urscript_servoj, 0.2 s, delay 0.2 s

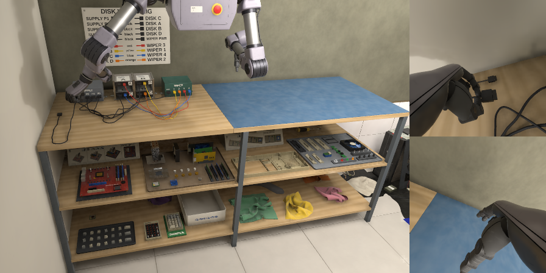R joints -27 6 134 -9 -73 24, 320 -320 187, 0 0 -100, 94 -34 0, 96, tips 15 -12 123, 26 105 124, 5 106 125, -16 106 122, -40 102 103. L joints -37 42 99 0 -74 136, 201 604 70, 17 5 -98, 34 -94 1, 0, tips 16 -38 108, 21 -50 110, 5 -45 64, -12 -42 57, -28 -39 52. Torso joints 664. Base. Camera -1475 375 736, 85 -24 -47, -26 -97 3
servoj([-0.4684, 0.1063, 2.3336, -0.1615, -1.2655, 0.4250]) # right
rq_move(0) # right
set_thumb([0.015, -0.012, 0.123]) # right
set_index([0.026, 0.105, 0.124]) # right
set_middle([0.005, 0.106, 0.125]) # right
set_ring([-0.016, 0.106, 0.122]) # right
set_little([-0.040, 0.102, 0.103]) # right
servoj([-0.6474, 0.7378, 1.7197, 0.0063, -1.2830, 2.3764]) # left
rq_move(255) # left
set_thumb([0.016, -0.038, 0.108]) # left
set_index([0.021, -0.050, 0.110]) # left
set_middle([0.005, -0.045, 0.064]) # left
set_ring([-0.012, -0.042, 0.057]) # left
set_little([-0.028, -0.039, 0.052]) # left
set_torso([0.664])
set_base([0.000, 0.000, 0.0000])

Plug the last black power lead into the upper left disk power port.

servoj([-0.4684, 0.1074, 2.3338, -0.1618, -1.2656, 0.4257]) # right
servoj([-0.6020, 0.5764, 1.9228, -0.1367, -1.4918, 2.2549]) # left
rq_move(254) # left
set_thumb([0.017, -0.047, 0.104]) # left
set_index([0.021, -0.042, 0.105]) # left
set_middle([0.005, -0.045, 0.063]) # left
set_ring([-0.012, -0.043, 0.056]) # left
set_little([-0.028, -0.040, 0.052]) # left
